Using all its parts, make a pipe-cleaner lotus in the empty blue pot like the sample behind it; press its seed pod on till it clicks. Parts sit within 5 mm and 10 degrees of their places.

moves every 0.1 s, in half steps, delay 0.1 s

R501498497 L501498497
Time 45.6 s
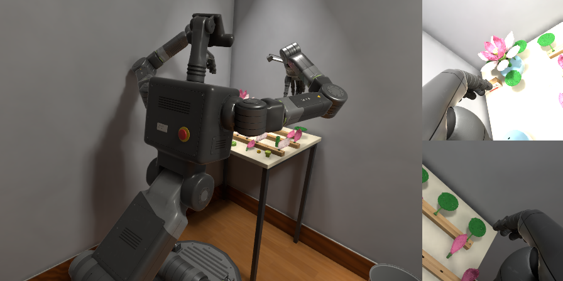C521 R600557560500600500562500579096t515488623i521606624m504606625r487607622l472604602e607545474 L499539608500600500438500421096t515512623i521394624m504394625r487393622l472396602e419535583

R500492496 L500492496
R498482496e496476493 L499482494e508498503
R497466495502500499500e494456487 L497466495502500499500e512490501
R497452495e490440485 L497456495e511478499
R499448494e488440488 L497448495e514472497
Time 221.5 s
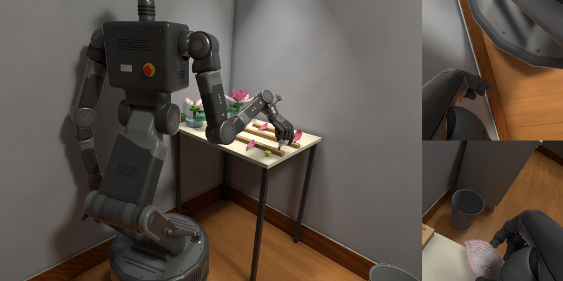C521 R592605533516598515569500428027t515517624i515574626m507543568r490540560l479541554e514583491 L361709510466574441476433430096t515512623i521394624m504394625r487393622l472396602e365579522

R483414520500476500500m500500497r500501497l500500498e526492495
R467410532500470500500e524492499
R455414547500466500500e525492506
R451424562500464500500m500501498r499501499l500501499e527492520
R455434574501462502500e532492533
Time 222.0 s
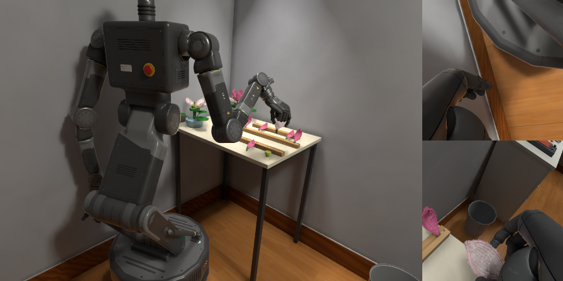C521 R585585541513597519584499445027t515517624i515574626m507543565r490541557l479541552e520581491 L361709510466574441476433430096t515512623i521394624m504394625r487393622l472396602e365579522

R462444586501462502500
R464454592501462502500t502515498m500501499r500502499e520496563
R461460594500462500500e499500576
R453464593502460499500e485502579
R447468590503460500500e479502571
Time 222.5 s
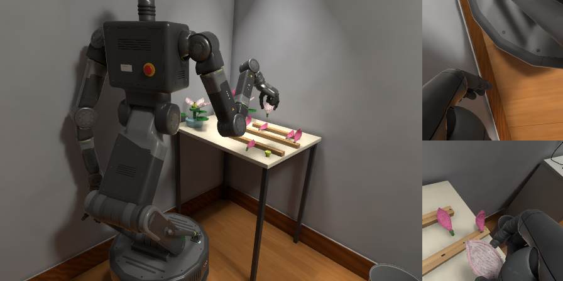C521 R574572562506597522597500476027t516517624i515574626m507545563r490543556l478542551e526580504 L361709510466574441476433430096t515512623i521394624m504394625r487393622l472396602e365579522

R439472586501460502500e478500564
R436474581501462502500e478496557
R432478576501462502500e477496550
R427480573503460500500e477498545
R423484568503460500500e477498540
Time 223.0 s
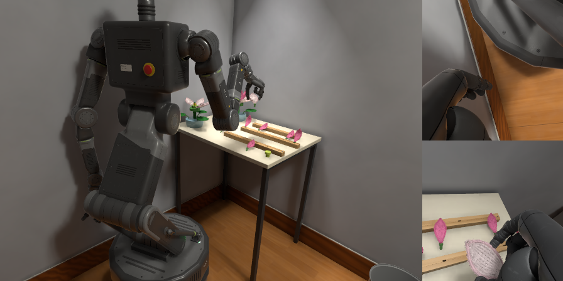C521 R558566583497597523600500510027t516517624i515574626m507545562r490543556l478541551e521579521 L361709510466574441476433430096t515512623i521394624m504394625r487393622l472396602e366579522

R421484562501462502500e478496534
R418484557501462502500e480494530
R417486553501462502500
R416490548501460502500
R415490544501460502500e499494518
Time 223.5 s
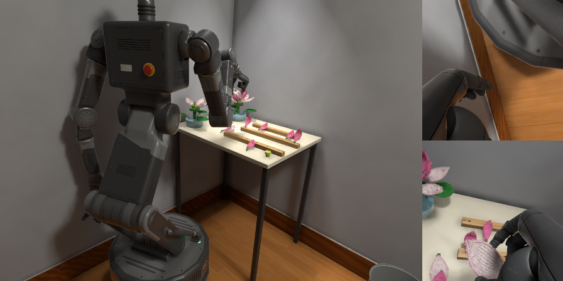C521 R537562597489597522591500542027t516517624i515574626m507545562r490543556l478541551e515578529 L361709510466574441476433430096t515512623i521394624m504394625r487393622l472396602e365579522

R415492537501460502500e516492511
R416492531501462502500e529488508
R416494525501462502500e533486508
R417496523501460502500e536484508
R418498517501460502500e537482510
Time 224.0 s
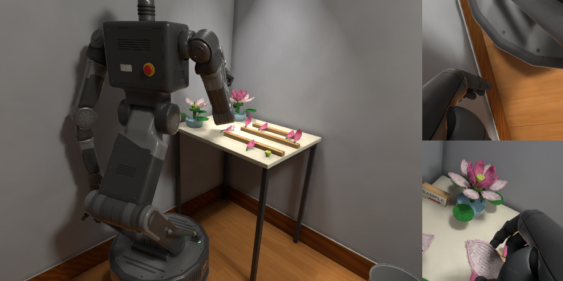C521 R515560605483597518571500570027t516517624i515574626m507545562r490543556l478541551e519576533 L361709510466574441475433430096t515512623i521394624m504394625r487393622l472396602e365579522

R417498513501460502500e537480510
R419502509500462503500e536480511
R419504506500460503500e518486511
R422508509500462503500e498494514
R420508520501462504500e498490521
